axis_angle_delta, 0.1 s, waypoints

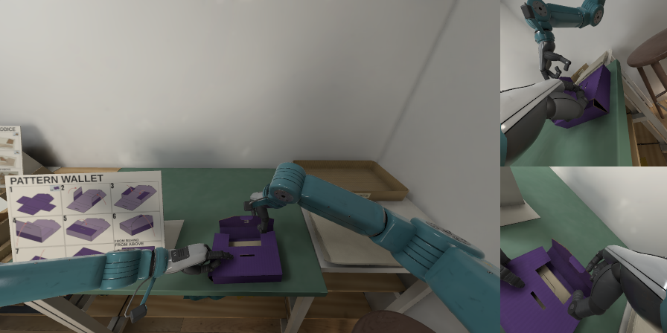R 499 -18 957, -19 9 -98, 95 27 -16, 27, tips 16 17 106, 16 76 107, 6 44 74. L 411 115 873, 19 -39 -90, -42 80 -43, 0, tips 32 -78 94, 29 -109 121, 5 -41 64. Base. Camera 157 0 1384, 84 0 -54, 1 -100 0

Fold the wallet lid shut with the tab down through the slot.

right position: -4.0 0.0 -1.0; rotation: -0.89 0.35 0.30 1.5; gripper: 2.8; thumb: 0.0 0.0 -0.1; index: 0.1 0.0 0.0; middle: 0.0 0.0 0.0
left position: 0.1 0.1 -0.1; rotation: 0.94 0.26 0.23 0.6; thumb: 0.0 0.0 0.0; index: 0.0 0.4 0.2; middle: 0.0 0.0 0.0
base: 0.0 0.0 0.0
